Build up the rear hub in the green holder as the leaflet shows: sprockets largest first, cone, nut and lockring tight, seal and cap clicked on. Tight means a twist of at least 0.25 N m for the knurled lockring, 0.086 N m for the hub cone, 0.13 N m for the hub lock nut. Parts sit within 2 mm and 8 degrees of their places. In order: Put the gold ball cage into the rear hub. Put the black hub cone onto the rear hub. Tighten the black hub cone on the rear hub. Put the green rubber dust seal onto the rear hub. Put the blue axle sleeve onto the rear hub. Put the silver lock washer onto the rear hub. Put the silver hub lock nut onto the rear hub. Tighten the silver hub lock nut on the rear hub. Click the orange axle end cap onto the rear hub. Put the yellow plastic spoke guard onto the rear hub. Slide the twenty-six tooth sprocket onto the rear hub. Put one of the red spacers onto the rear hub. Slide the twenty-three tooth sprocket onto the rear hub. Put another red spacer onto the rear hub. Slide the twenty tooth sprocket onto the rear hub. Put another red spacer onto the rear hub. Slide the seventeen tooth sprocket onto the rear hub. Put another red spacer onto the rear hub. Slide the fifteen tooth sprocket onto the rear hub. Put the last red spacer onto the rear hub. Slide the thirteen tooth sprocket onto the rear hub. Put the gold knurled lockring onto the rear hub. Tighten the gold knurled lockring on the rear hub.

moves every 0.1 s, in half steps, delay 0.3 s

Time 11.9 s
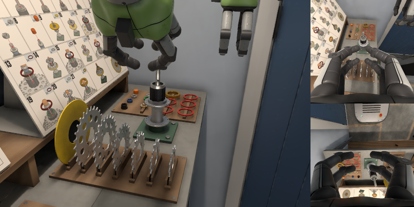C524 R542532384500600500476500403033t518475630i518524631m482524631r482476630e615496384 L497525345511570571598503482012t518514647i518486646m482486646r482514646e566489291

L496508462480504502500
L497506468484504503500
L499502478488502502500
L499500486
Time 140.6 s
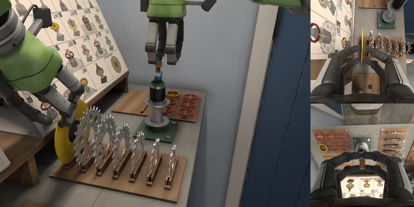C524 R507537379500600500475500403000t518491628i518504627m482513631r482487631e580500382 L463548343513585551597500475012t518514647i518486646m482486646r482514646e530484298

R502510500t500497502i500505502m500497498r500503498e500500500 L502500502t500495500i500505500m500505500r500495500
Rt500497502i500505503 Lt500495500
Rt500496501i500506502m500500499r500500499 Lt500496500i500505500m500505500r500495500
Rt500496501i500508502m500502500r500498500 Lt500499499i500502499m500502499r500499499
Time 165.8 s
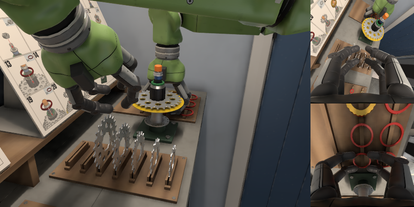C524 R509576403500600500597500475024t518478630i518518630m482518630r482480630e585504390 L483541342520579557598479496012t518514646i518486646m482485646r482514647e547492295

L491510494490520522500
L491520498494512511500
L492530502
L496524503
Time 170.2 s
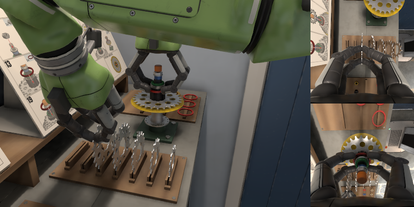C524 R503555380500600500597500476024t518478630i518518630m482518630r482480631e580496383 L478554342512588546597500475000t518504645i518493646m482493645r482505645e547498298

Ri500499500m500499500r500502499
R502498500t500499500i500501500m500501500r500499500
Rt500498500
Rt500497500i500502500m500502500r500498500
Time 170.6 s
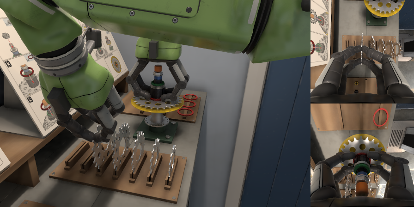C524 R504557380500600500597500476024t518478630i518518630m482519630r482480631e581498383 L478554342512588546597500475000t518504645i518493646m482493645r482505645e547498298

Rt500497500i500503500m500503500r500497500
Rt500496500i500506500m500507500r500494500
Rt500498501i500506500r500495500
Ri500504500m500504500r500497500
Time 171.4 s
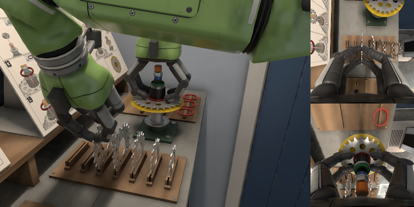C524 R504556380500600500597500476036t518474630i518526630m482526630r482474631e581498383 L478553342512588546597500475000t518504645i518493646m482493645r482505645e547498298

R508418521 L510404518500498500500
R514430546 L508422517501496496500
R517444570 L507450513504492489500
R523462589 L504470509509482476500
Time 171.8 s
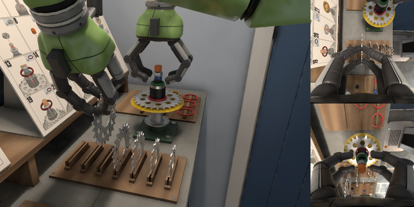C524 R504542382500600500597500476036t518474630i518526630m482526630r482474631e581492383 L479538345511588546597501476000t518504645i518493646m482493645r482505645e547493299

R524474595 L506478507515470466500
R523486583 L508482507518464459500
R519492563502502500500 L511484506520462457500
R511496534 L514486507520462457500
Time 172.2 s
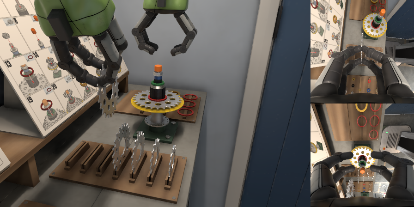C524 R508533400500600499597500476036t518474630i518526630m482526630r482474631e583487389 L480530348518582554598484491000t518504645i518493646m482493645r482505645e545487299

R505498513 L516488507522462457500
R502498502 L516490509522462457500
L518492508519462455500
L520494510519462455500
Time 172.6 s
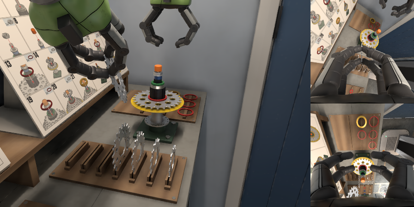C524 R510533407500600500597500475036t518474630i518526630m482526630r482474631e584487391 L483527350524569568590458510000t518504645i518493646m482493645r482505645e544485295

L522496510520462457500
L523498512518464459500
L525498513519468461500e539524492
L531500520519466461500
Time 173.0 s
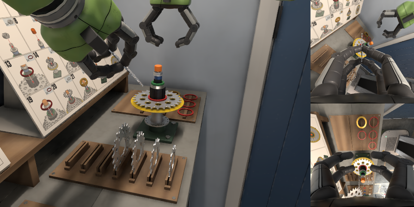C524 R510533407500600500597500475036t518474630i518526630m482526630r482474631e584487391 L487526353521549585564428525000t518504645i518493646m482493645r482505645e549486293

L536504527519466461500
L539508533519466461500
L541514530519466461500
L536514525519466461500
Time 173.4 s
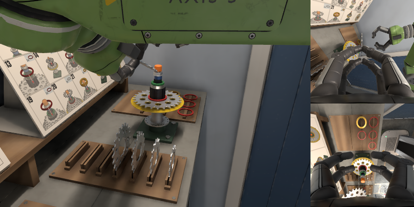C524 R510533407500600500597500475036t518474630i518526630m482526630r482474631e584487391 L492526357511534594535411528000t518504645i518493646m482493645r482505645e560491291

L531512520517470464500
L526510519511478473500
Re498498500 L525510521503486485500e539512500
L527512533492492493500e533514501
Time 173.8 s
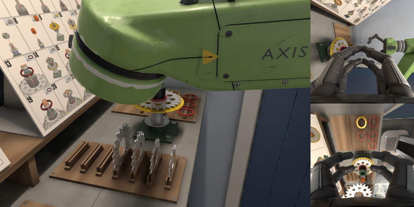C524 R510533407500600500597500475036t518474630i518526630m482526630r482474631e584487391 L498528362498523597508403523000t518504645i518493646m482493645r482505645e573494291

L530514537487498497500e527506503
L522508526e515500503
L510502510496500501500e504498501
Le500500500
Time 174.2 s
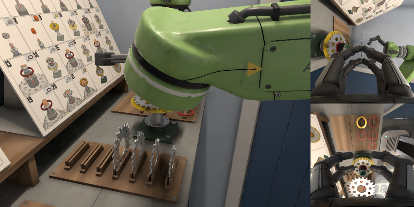C524 R510533407500600500597500475036t518474630i518526630m482526630r482474631e584487391 L503531368493526596498404526000t518504645i518493646m482493645r482505645e581496291

hold
R504502497 L502502498
R509522494 L500510500502502500500
R518548490 L498520500500504500500
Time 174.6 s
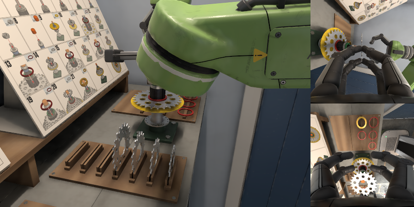C524 R510533407500600500597500475036t518474630i518526630m482526630r482474631e584487391 L504531370493528596499404528000t518504645i518493646m482493645r482505645e581496291

R525568484 L498532500500504500500
R529580484e535538491 L502542500e488506502
R531586481e521518494 L502542502e490516502
R531586481 L502536502
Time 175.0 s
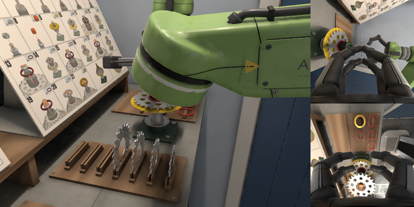C524 R513541405500600500597500475036t518474630i518526630m482526630r482474631e588492390 L503535370495528596499404528000t518504645i518493646m482493645r482505645e579497292

R531584481 L502526502
R531582483 L502512500
R526568486 L502506498
R518550490 L501502496
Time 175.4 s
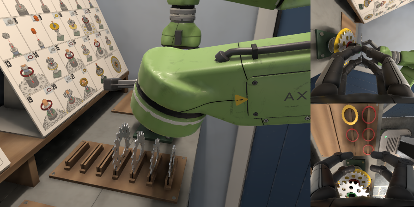C524 R519559401500600500597500475036t518474630i518526630m482526630r482474631e595497388 L503543370495528596499404528000t518504645i518493646m482493645r482505645e577500292

R511526494 L501502496
R505510497 L503500495
L501502496
R502498500 L502502498
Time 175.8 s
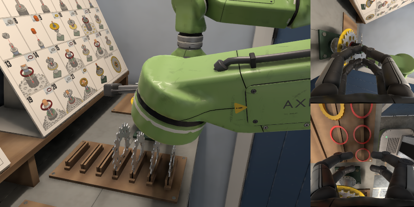C524 R522570399500600500597500475036t518474630i518526630m482526630r482474631e598502387 L503544370495528596499404528000t518504645i518493646m482493645r482505645e577500292

L504504497
L504504499
L502504500
L502504500
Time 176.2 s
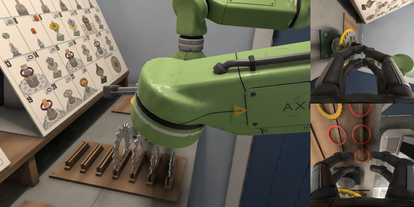C524 R522570399500600500597500475036t518474630i518526630m482526630r482474631e599502387 L503545369495528596499404528000t518504645i518493646m482493645r482505645e577501292

L502504500
L504506501
L504504501
L502506502
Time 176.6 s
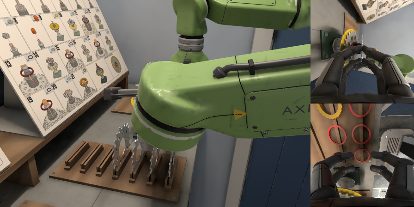C524 R522570399500600500597500475036t518474630i518526630m482526630r482474631e599502387 L503546369495528596499404528000t518504645i518493646m482493645r482505645e576501292

L502510502
L502512502t500482490i500530481
L502512502
L502512502t500486493i500524487m500522488r500478488
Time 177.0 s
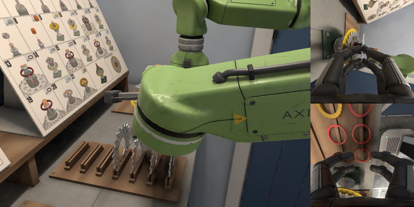C524 R522570399500600500597500475036t518474630i518526630m482526630r482474631e599502387 L503547369495527596499404527000t518504645i518493646m482493645r482505645e576501292

L502508502t500495498i500509497m500508497r500492497
L502504500t500501500i500499500m500499500r500501500
Lt500501500i500499500r500501500
Lt500502499i500498499m500499499r500502499
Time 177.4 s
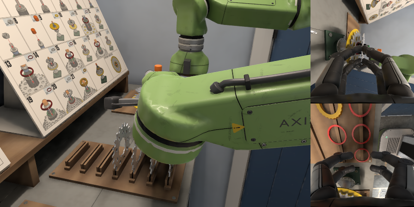C524 R522570399500600500597500475036t518474630i518526630m482526630r482474631e599502387 L503550369495527596499404527000t518505646i518492646m482492646r482505646e576502292

L502500498t500502499i500498499m500498499r500502499
L503500493t500503500i500498500r500503500
L504502489t500502500i500498500m500498500r500502500
L503500485t500501500i500498500m500498500
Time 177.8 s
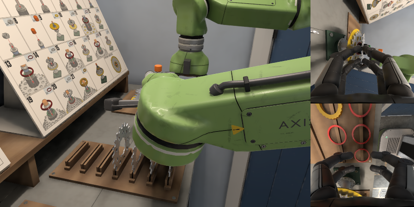C524 R522570399500600500597500475036t518474630i518526630m482526630r482474631e599502387 L503550369495528596499404528002t518508645i518490645m482490645r482508645e576502292

L503500483i500498500
L501496484i500499500m500501500
L502496489i500501500
Lt500501501m500501501r500501501
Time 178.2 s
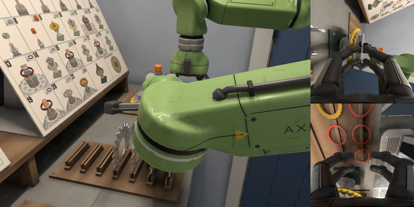C524 R522570399500600500597500475036t518474630i518526630m482526630r482474631e599502387 L504550366495528596499404528005t518509645i518488646m482488645r482509645e576502292

Lt500502501i500501501m500499501r500502501
Lt500503501i500500501
R502500500 L501496496500502502500t500504501i500497501m500497501r500504501
R502508502 L499474484497506507500
R500518502500498500500 L496452472495512513500
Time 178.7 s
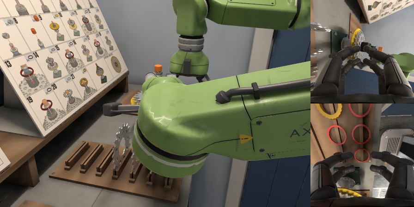C524 R522570399500600500597500475036t518474630i518526630m482526630r482474631e599502387 L504550365495528596499404528006t518510646i518488646m482489646r482511646e576502291

R500524502 L492452473491516516500t500501500
R502524502t500505500i500497500m500497500r500503500 L491470477492518518500m500499500r500501500
R502518500t500511500i500492500m500492500r500509500 L490482484489526525500
R500510500t500512500i500488500m500488500r500512500 L488488484486534531500
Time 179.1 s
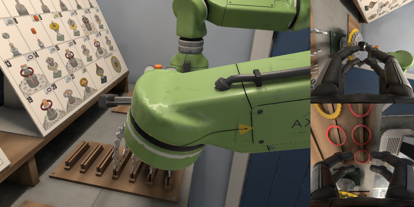C524 R522573400500600500597500476036t518474630i518526630m482526630r482474631e598503387 L503544361499530595506405530012t518514647i518486647m482486647r482514647e576500291

Rt500500499i500498499m500498499r500502499 L487488484483538538500
R504502499t500500498i500498498m500496497r500502497 L484488483482540541500
Rm500497497 L484490481480540541500
L481488479480542541500
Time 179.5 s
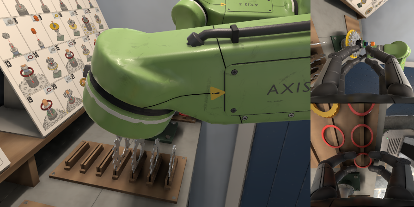C524 R522576400500600500597500476021t518482631i518519631m482521631r482481631e598504387 L501541358510538592530411534012t518514647i518486647m482486647r482514647e568497291

L481490477480542541500
Rr500502499 L483494477480542541500
L483496475482540541500
L483498475482540541500
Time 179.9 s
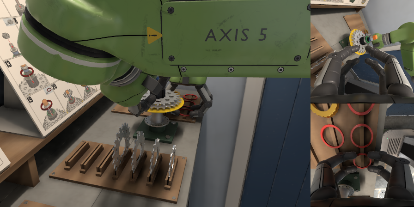C524 R522576400500600500597500476022t518481629i518519629m482520629r482480629e598504387 L497539353523557579567432529012t518514647i518486647m482486647r482515647e559494293

L480504473480540541500
L480508472480540541500
L479514470482540541500
L480516472482540541500
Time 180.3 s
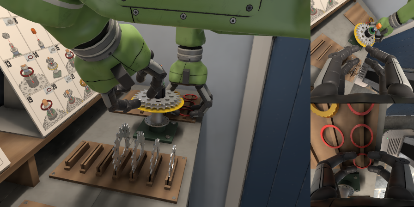C524 R522576400500600500597500476022t518481629i518519629m482520629r482480629e598504387 L493540348525571566588455516012t518514647i518486647m482486647r482515647e554492295

L485516477481538539500
L490512484483534536500
L493510487486528530500
L496510491490520522500
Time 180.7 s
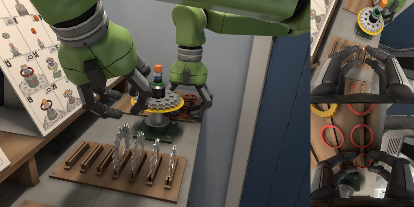C524 R522576400500600500597500476022t518481629i518519629m482520629r482480629e598504387 L488544341518586548598485490012t518514647i518486647m482486647r482515647e553494296

L495524495494512511500
L496534499
L498526500
Rr500502500 L500510500
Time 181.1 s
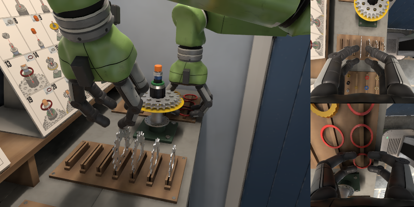C524 R522576400500600500597500476022t518481629i518519629m482520629r482480629e598504387 L486547339510591540597500475012t518514647i518486647m482486647r482515647e555497297

hold
hold
R502494500 L505508505500498502500
R502484500 L506520509
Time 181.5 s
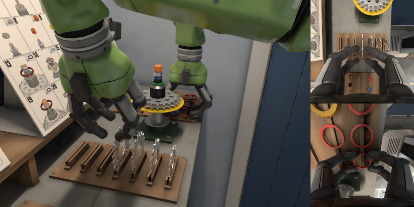C524 R522576400500600500597500476022t518481629i518519629m482520629r482480629e598504387 L485551339510591539597500475012t518514647i518486647m482486647r482515647e554498297

R504460501 L506526511
R505434503e504494501 L504522511t500497500i500503500m500503500r500497500e500504502
R503410504 L504516507t500495500i500505500m500506500r500494500e498508502
R500398498m500498500 L505512505t500495500i500505500
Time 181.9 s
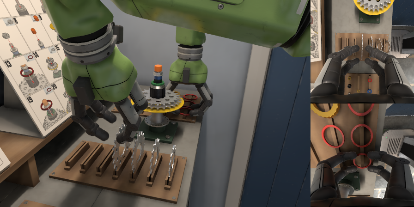C524 R523574400500600500597500476022t518481630i518519629m482520629r482480630e599503387 L486553340510591539597500476012t518514647i518486647m482486647r482515647e555500297

R489394488 Lt500495500i500506500m500506500r500494500
R479396476 Lt500495500i500506500m500506500r500494500
R468402464m500498499 Lt500497500i500503500m500503500r500497500
R460410455r500503499 Lt500492496i500512494m500513494r500488494
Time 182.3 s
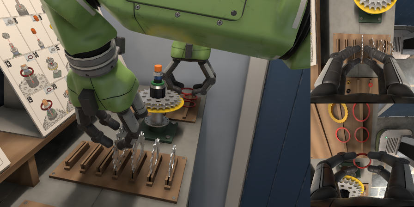C524 R523556400499600500597501476022t518481630i518519629m482520630r482480630e598498387 L486557342509591539597500476003t518509647i518490647m482490647r482510647e555501298

R449432443 Lt500484491i500523486m500524486r500477486
R442456437 Lt500479486i500531479m500532478r500469479
R445484440 Lt500480488i500529481m500530480r500471481
R455504450
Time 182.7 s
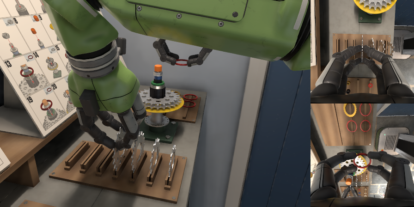C524 R515537392500600500597500476022t518481629i518519629m482520630r482480630e589490386 L486557342509591539597501476000t518507647i518493647m482493647r482506647e556501298

R473532469 L502498500
R489550486498502502500
R499560496
R502554500
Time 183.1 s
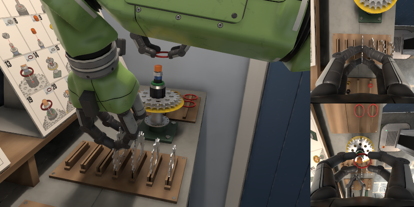C524 R504535381501600500597499476022t518481629i518519629m482520630r482480630e579488383 L486557342509591539597501476000t518506646i518494646m482494646r482506646e556501298

R502534502
hold
hold
hold
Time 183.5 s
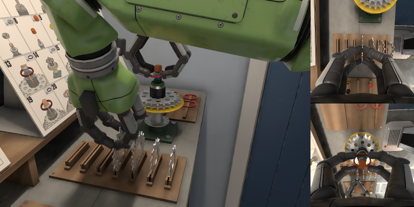C524 R503546380500600500597500475022t518481629i518519629m482520630r482480630e580494383 L486557342509591539597501476000t518506646i518494646m482494646r482506646e556501298

R504504501
R504508501
R504508501
R502506502
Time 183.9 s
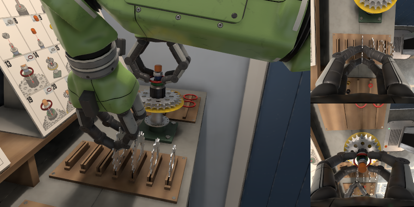C524 R503547380500600500597500475022t518481629i518519629m482520630r482480630e580494383 L486557342509591539597501476000t518506646i518494646m482494646r482506646e556501298

R502506500
R502506500
R502506500
R502508500
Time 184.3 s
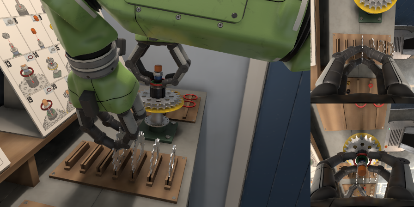C524 R503549380500600500597500475022t518481629i518519629m482520630r482480630e580495383 L486557342509591539597501476000t518506646i518494646m482494646r482506646e556501298

R502514500
R502518500r500503498
R502520500
R502520502
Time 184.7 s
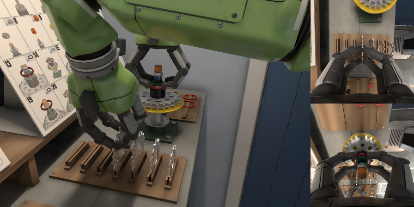C524 R503551380500600500597500475022t518481629i518519629m482520630r482480630e580496383 L486557342509591539597501476000t518506646i518494646m482494646r482506646e556501298

R502516500
R502510500r500502499
Rm500499500r500501500
R502498502t500499500i500501500m500501500r500499500
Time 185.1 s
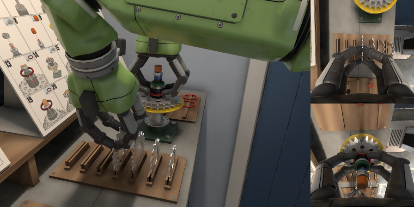C524 R503555380500600500597500475022t518481629i518519629m482520630r482480629e581498383 L486557342509591539597501476000t518506646i518494646m482494646r482506646e556501298

Rt500498500i500502500m500502500r500498500
R502496500t500497500i500503500m500503500r500498500
Rt500497500i500503500m500503500r500497500
Rt500496500i500504500m500503500r500496500
Rt500496501i500504501m500503501
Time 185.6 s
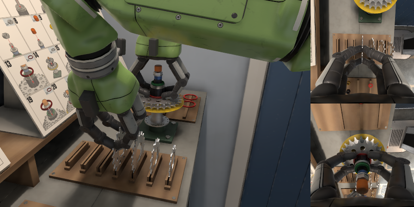C524 R503555380500600500597500475026t518479629i518521629m482522630r482479630e581498383 L486557342509591539597501476000t518506646i518494646m482494646r482506646e556501298

Rr500497501
R504494501 L502492502
R504470501 L503466505
R502442502 L506436511
